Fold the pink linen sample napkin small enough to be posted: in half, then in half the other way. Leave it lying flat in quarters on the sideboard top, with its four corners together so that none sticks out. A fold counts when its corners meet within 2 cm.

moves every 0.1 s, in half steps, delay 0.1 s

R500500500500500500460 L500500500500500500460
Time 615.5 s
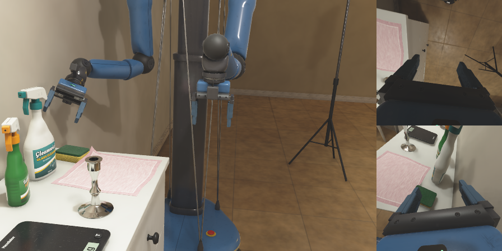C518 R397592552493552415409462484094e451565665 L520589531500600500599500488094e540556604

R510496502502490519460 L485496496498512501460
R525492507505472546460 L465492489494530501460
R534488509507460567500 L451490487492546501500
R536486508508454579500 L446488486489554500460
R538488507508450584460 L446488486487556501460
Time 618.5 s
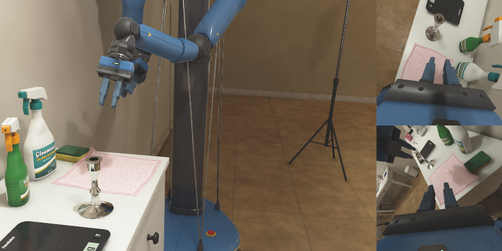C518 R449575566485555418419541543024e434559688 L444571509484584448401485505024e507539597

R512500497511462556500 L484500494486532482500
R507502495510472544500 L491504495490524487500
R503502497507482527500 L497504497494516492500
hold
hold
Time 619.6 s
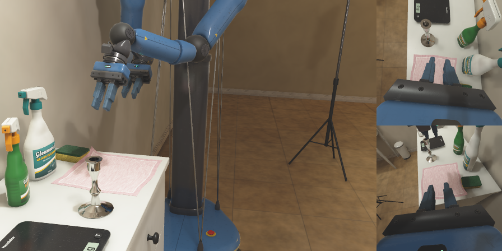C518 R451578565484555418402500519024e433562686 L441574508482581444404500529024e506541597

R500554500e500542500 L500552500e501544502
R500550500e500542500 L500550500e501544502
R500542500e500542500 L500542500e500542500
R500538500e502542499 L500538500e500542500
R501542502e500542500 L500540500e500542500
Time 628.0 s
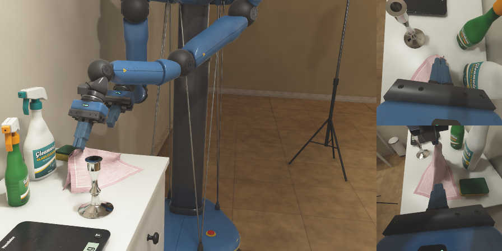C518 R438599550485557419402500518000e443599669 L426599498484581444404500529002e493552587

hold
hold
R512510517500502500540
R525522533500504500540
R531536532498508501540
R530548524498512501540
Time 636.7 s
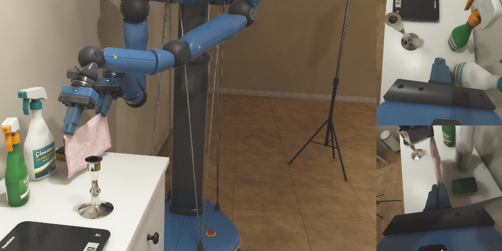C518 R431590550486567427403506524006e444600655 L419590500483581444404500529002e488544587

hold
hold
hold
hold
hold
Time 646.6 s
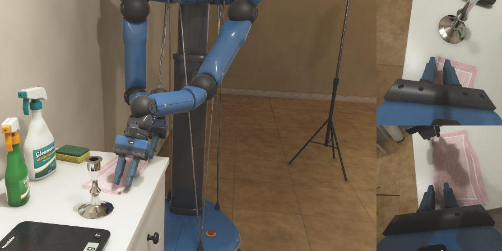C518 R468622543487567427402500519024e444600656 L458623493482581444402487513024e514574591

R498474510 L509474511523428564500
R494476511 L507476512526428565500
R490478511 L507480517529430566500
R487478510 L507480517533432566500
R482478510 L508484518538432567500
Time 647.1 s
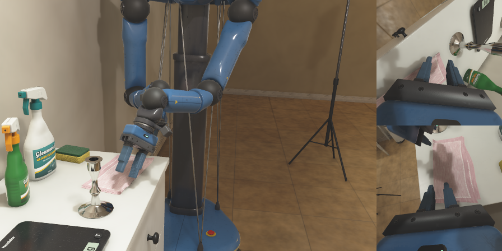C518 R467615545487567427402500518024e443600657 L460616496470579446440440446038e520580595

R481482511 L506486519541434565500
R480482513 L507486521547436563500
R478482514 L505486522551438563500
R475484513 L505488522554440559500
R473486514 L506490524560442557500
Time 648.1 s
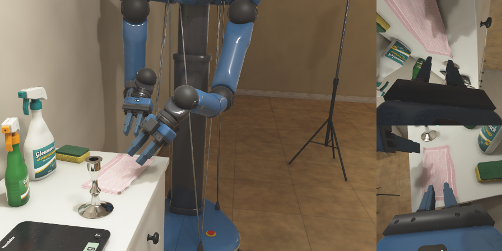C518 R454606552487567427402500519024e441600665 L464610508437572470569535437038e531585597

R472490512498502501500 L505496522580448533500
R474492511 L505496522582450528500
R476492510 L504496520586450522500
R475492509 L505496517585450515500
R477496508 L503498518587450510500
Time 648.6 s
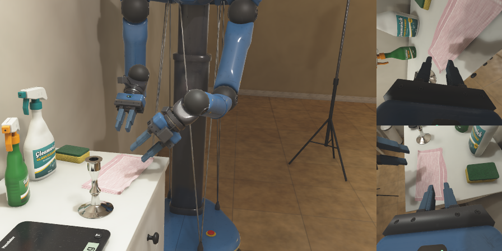C518 R446604555486566427402500519024e442599669 L465608514427567490565573519038e534584594

R481496506 L501500517587448506500
R483496505 L502500514586448502500
R486498502 L501502513578452499500
R487500501 L500500509571458498500
R490502498 L497502508555474496500
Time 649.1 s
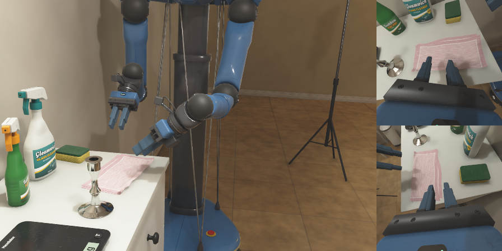C518 R441603557486566427402500519024e442599671 L466608518424564507534529589038e534581590

R491504495 L493504509536494497500
R493504494 L494504507519502498500
L497502503506502499500
hold
hold
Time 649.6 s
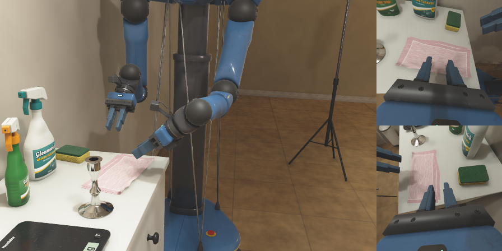C518 R439604556486566427402500519024e443599671 L465609520424562520524499597038e533577585

hold
hold
L480516504
L458530509
L446538512500502500500
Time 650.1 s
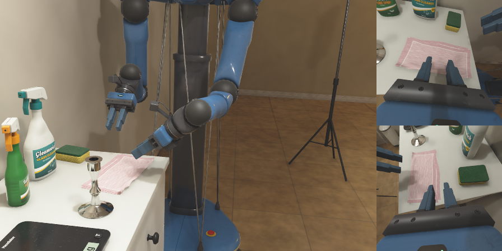C518 R439604556486566427402500519024e443599671 L463611520424562519525500597038e532576585

L446540512
L456540510
L468538507
L482532503498500501500
L492524501
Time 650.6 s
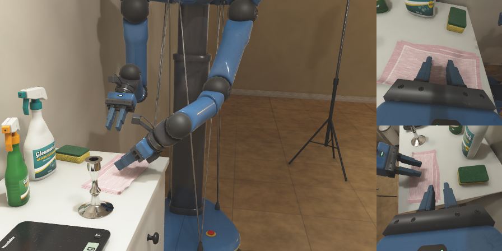C518 R439604556486566427402500519024e443599671 L450622523424562520526500597038e526574584

L498512501
hold
L500500500
hold
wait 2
L501504502
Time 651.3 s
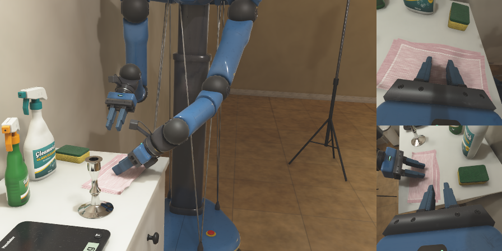C518 R439604556486566427402500519024e443599671 L449625523424562520526500597038e525573584

L501508502
L501510502
L500512500
hold
L501512502501500497490
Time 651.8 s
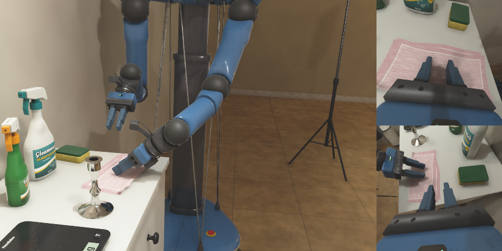C518 R439604556486566427402500519024e443599671 L449625523424561520526501597038e525572583

L501510502500500496490
L501512502498500496490
L501512502498500496500
R500500500 L501510502
L500510500501500497490
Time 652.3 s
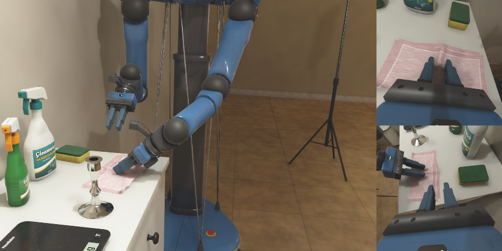C518 R439604556486566427402500519024e443599671 L449625524424562520526501597028e525572583

L500510500501500497490
L501510502499500498490
L501510502499500498491
L501510502501500497495
L501510502501500497495
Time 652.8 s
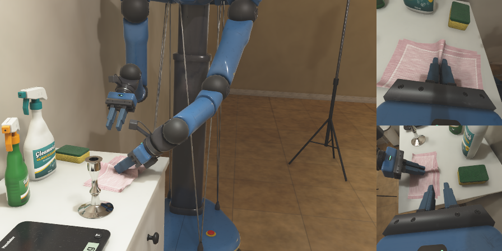C518 R439604556486566427402500519024e443599671 L449625523425563520526501597007e525572583

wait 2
R499500498 L500488500
L499466498
L496442491
L495430489
L494424481
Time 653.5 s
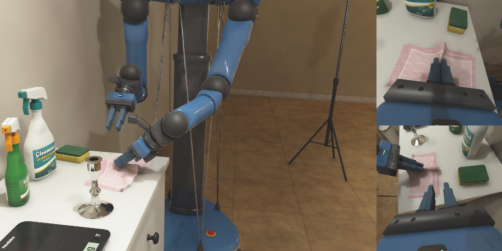C518 R439604556486566427402500519024e443599671 L449619523425563520526500597007e525573584

L493428475
L491432469
L490438467
L492448466
L494458470
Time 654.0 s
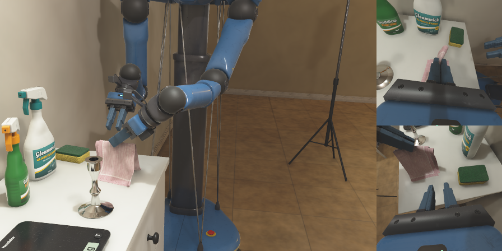C518 R439604556486566427402500519024e443599671 L447599515425563520526500597007e522565577

L494468476
L495476483
L498486490
hold
hold
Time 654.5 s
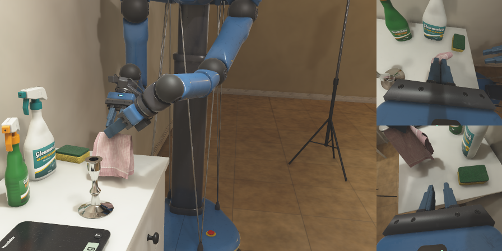C518 R439604556486566427402500519024e443599671 L445592510425563520526500597007e520556571

hold
hold
hold
hold
hold
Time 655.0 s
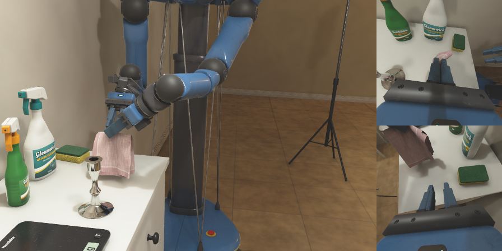C518 R439604556486566427402500519024e443599671 L445591510425563520526500597007e520556571

hold
hold
hold
hold
hold
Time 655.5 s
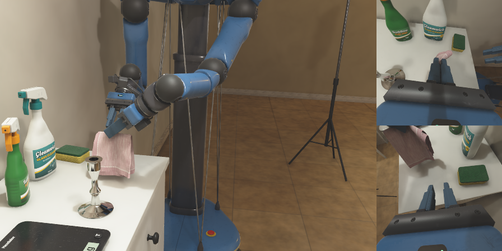C518 R439604556486566427402500519024e443599671 L445592510425563520526500597007e520556571

hold
hold
hold
hold
L500500504
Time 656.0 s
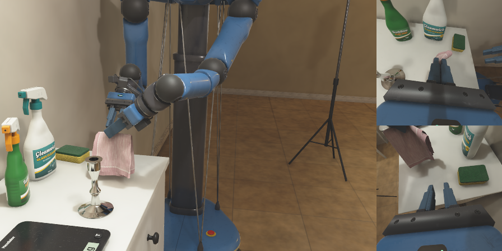C518 R439604556486566427402500519024e443599671 L445592510425563520526500597007e520556571

L503506518
L509514535
L513524551
L517528558499500503500
L517532560
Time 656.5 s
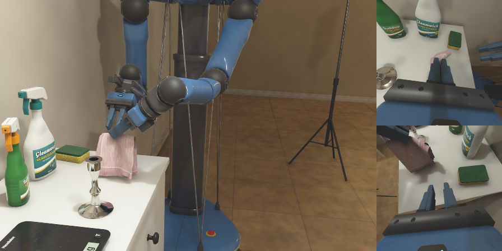C518 R439604556486566427402500519024e443599671 L447595518425563520526500597007e523566578

L515536559
L514540557
L515544555
L514546553
L513546551
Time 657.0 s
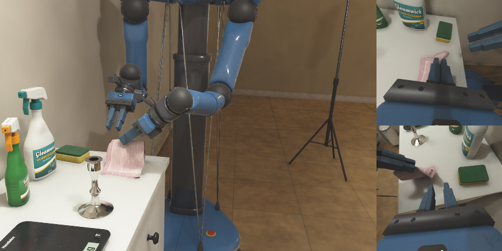C518 R439604556486566427402500519024e443599671 L452606534425563519525501597007e528581593

L512548547
L510548544
L510544539
L509538531500502500500
L506530524
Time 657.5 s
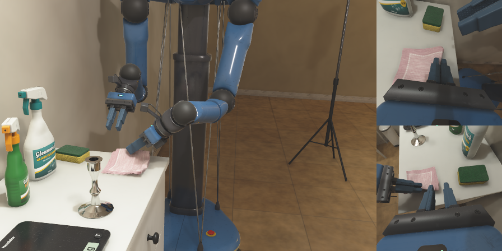C518 R439604556486566427402500519024e443599671 L455619546425563520526501597007e533590605

L503520518
L502512510
hold
hold
hold
L500480496
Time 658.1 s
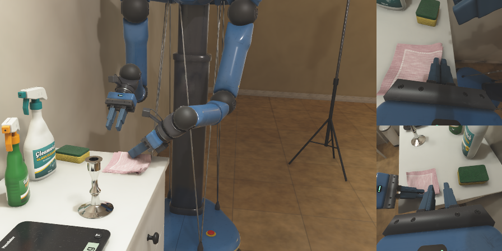C518 R439604556486566427402500519024e443599671 L456623549425563520526501596007e534592609

L499460492
L495448485
L494444476
L493444468
L491450465
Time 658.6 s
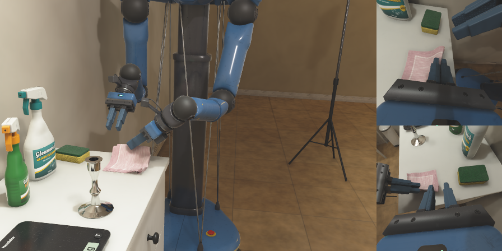C518 R439604556486566427402500519024e443599671 L455613545425563520526501596007e533589605

L492458466
L491466469
L493476475
L496484480
L498492490
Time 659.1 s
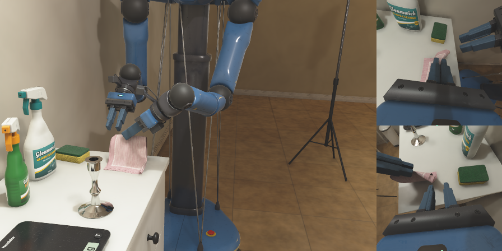C518 R439604556486566427402500519024e443599671 L453602537425563520526501596007e529583596

hold
hold
hold
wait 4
L504510514
L506524530
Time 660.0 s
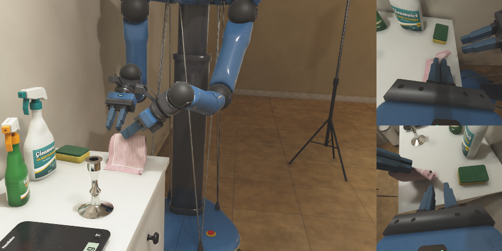C518 R439604556486566427402500519024e443599671 L452601536425563520526501596007e529582594

L509536540
L510544544
L510550539
L509552531501498502500
L506548524
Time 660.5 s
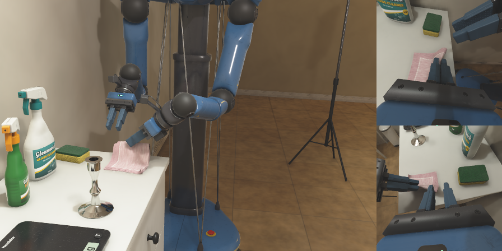C518 R439604556486566427402500519024e443599671 L455613546425563520526501597007e532589604

L503542518
L503534512
L501526508
hold
L501504502
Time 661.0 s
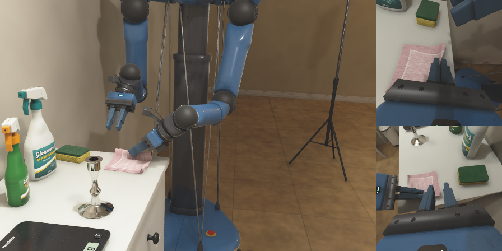C518 R439604556486566427402500519024e443599671 L456623550424562520526501597007e535592610

hold
L500500500
hold
L502498510
L505498517500500500522
L504500514
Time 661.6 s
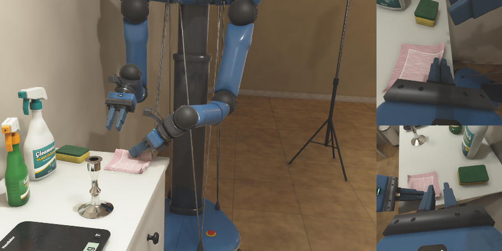C518 R439604556486566427402500519024e443599671 L456623551424562520526501597007e535593611

hold
hold
hold
hold
R500500500500500500490 L500494500
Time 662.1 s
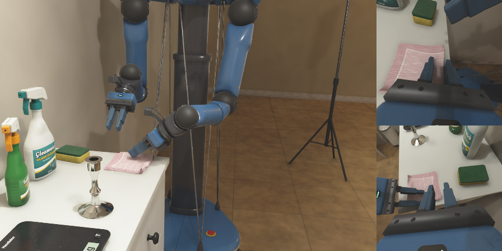C518 R439604556486566427402500519024e443599671 L456623552424562520526501597029e536593612

R503500501 L503472501
R507502501 L509450500
R518522501 L524444496
R528544499503500501500 L537452490500500500486
R533560495 L540486487
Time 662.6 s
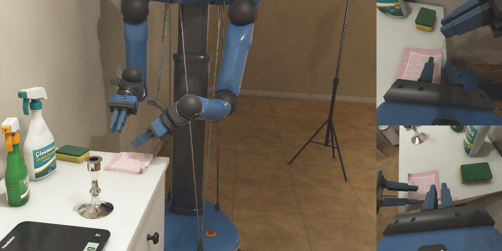C518 R442607556486567427402500519014e442599672 L460613552424562519525501597029e536593612

R528566490 L536524487
R519560488 L525546491
R510548487 L515552495
R503532488 L506544499
R499520492 L502532499
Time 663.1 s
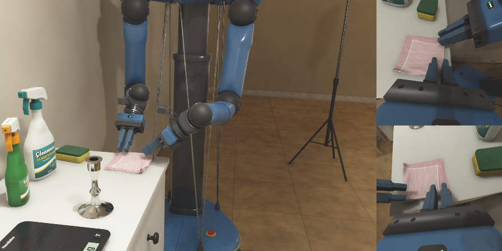C518 R447623553485567427402500519014e441599672 L467621549424562520526500597015e539594612

R498510496 L502518499
hold
hold
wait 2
R501470502500500500540 L502470499500500500540
R502438504500500500540 L506440498500500500540
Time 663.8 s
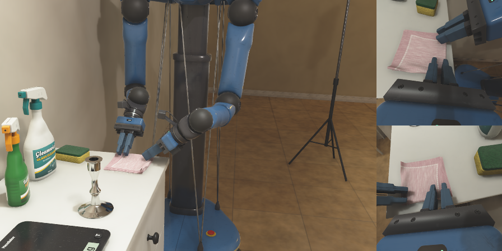C518 R447625552485567427402500519014e441599672 L467624549424562519525501597015e540594612

R503420507500500500540 L514424496500500500540
R502414510500500500540 L522420495500500500539
R503412512500500500535 L527420493
R502416514 L528424494
R501426513 L527432493
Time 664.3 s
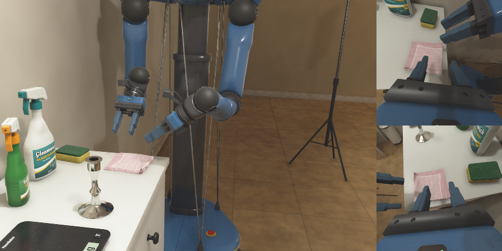C518 R448604554486567427402500519053e442599667 L472605548424562519525501597055e540593609

R502436510 L525444493
R502450510 L520456496
R501464508 L515468495
R502480504 L508482499
hold
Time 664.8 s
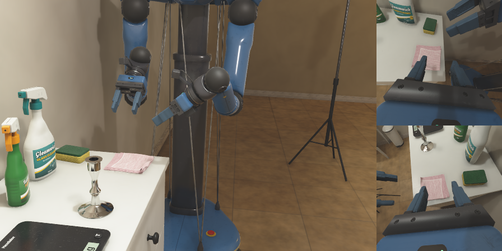C518 R448588557486567427402500519060e443600659 L478591546424562519525501597060e541590604

R500500500
hold
hold
hold
hold
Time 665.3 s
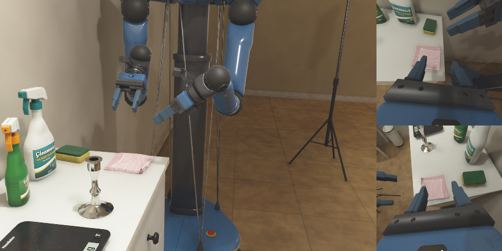C518 R448587557485567427402500519060e443600659 L478590546424562519525501597060e541590603

hold
hold
hold
hold
hold
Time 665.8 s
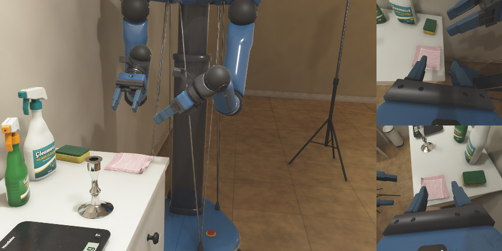C518 R448587557485567427402500519060e443600659 L478590546424562519525501597060e541590603

done
